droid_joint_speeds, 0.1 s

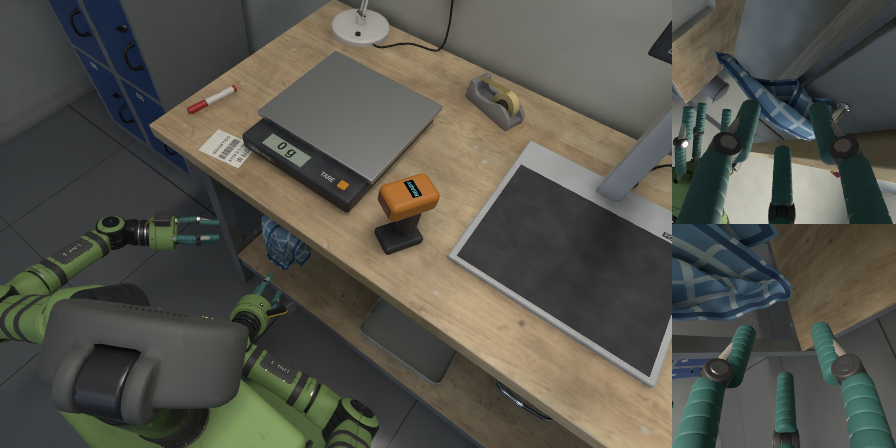R joints 28 -4 -93 100 -27 -84 -77, 352 195 633, 77 35 -53, 11 -90 -42, 47. L joints -51 51 31 101 -31 53 53, 356 372 705, 70 -68 -21, 70 61 36, 42. Torso joints 533. Camera 92 -179 1616, 44 31 -84, 61 -79 3

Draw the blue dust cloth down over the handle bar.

[-0.06, 0.06, -0.06, 0.15, -0.07, -0.10, -0.01, 0.54, 0.00, 0.00, 0.00, 0.00, 0.00, 0.00, 0.00, 0.59, 0.000]
